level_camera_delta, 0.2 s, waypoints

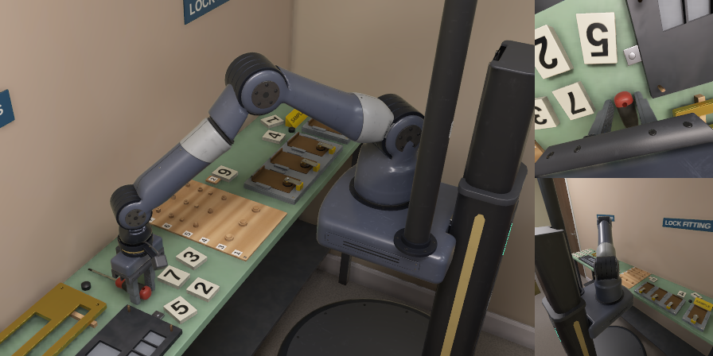R -243 1000 1025, 1 100 0, -51 1 -86, 38. Base. Camera 1008, 1 57 82, 100 -2 0

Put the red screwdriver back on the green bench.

R500500500500500500502 B500500500
